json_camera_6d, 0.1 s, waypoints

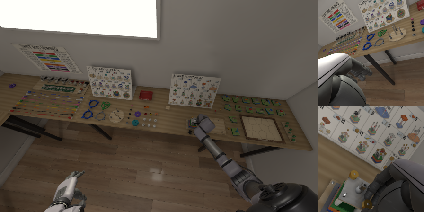R 317 136 926, 0 53 85, 30 -81 51, 13, tips 15 33 124, 22 62 125, 5 60 125, -11 40 66, -27 37 60. L -380 394 567, 0 53 85, 47 75 -47, 96, tips 15 12 123, 26 -105 124, 5 -106 125, -16 -106 122, -40 -102 103. Base. Head -28 58. Camera 961, 0 -53 -85
{"right": {"position": [0.317, 0.136, 0.926], "rotation": [-0.954, -0.251, 0.162, 0.298, -0.808, 0.507], "gripper": 0.013, "thumb": [0.015, 0.033, 0.124], "index": [0.022, 0.062, 0.125], "middle": [0.005, 0.060, 0.125], "ring": [-0.011, 0.040, 0.066], "little": [-0.027, 0.037, 0.060]}, "left": {"position": [-0.380, 0.394, 0.567], "rotation": [0.883, -0.398, 0.248, 0.469, 0.749, -0.468], "gripper": 0.096, "thumb": [0.015, 0.012, 0.123], "index": [0.026, -0.105, 0.124], "middle": [0.005, -0.106, 0.125], "ring": [-0.016, -0.106, 0.122], "little": [-0.040, -0.102, 0.103]}, "base": [0.000, 0.000, 0.000], "head": [-0.488, 1.013]}

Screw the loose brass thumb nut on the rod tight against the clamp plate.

{"right": {"position": [0.317, 0.137, 0.926], "rotation": [-0.954, -0.251, 0.162, 0.299, -0.808, 0.508], "gripper": 0.009, "thumb": [0.015, 0.038, 0.123], "index": [0.022, 0.061, 0.125], "middle": [0.005, 0.059, 0.125], "ring": [-0.012, 0.040, 0.066], "little": [-0.027, 0.038, 0.060]}, "left": {"position": [-0.381, 0.394, 0.567], "rotation": [0.883, -0.397, 0.248, 0.469, 0.749, -0.468], "gripper": 0.096, "thumb": [0.015, 0.012, 0.123], "index": [0.026, -0.105, 0.124], "middle": [0.005, -0.106, 0.125], "ring": [-0.016, -0.106, 0.122], "little": [-0.040, -0.102, 0.103]}, "base": [0.000, 0.000, 0.000], "head": [-0.482, 1.014]}
